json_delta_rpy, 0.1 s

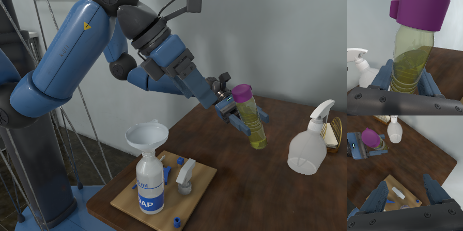R 561 12 274, 50 35 -79, 74 -65 18, 76. L 653 204 138, 81 -57 -11, -55 -70 -45, 51. Base. Camera 721 -364 444, -44 77 -47, 87 49 0

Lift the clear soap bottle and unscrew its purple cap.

{"right": {"position": {"x": 1.3, "y": 13.7, "z": -1.1}, "rotation": {"roll": -0.8, "pitch": -0.5, "yaw": 0.4}}, "left": {"position": {"x": 1.6, "y": -21.9, "z": 2.0}, "rotation": {"roll": 1.7, "pitch": -2.3, "yaw": -2.4}, "grip": 0.45}}
